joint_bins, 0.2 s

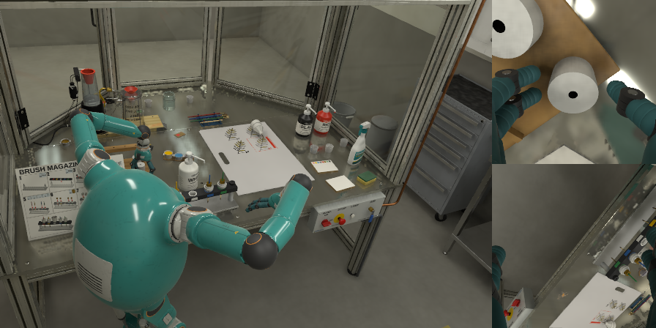R joints 73 131 -58 121 143 -83 -90, 243 -380 344, 4 41 -91, -20 90 39, 126, tips 0 -75 146, 12 74 147, -12 74 147. L joints 70 81 -85 95 -85 67 -53, 414 415 40, -7 -2 -100, 17 -99 0, 62, tips 0 40 145, 12 -39 147, -12 -39 146. Torso joints 488. Base. Camera -732 -820 1334, 71 40 -58, 56 -82 11

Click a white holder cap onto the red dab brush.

128 128 128 128 128 128 128 255 128 128 128 128 128 128 128 128 128 127 127 128 127 128 127 128 79 128 120 128 128 136 128 128 136 128 128 128 128 128
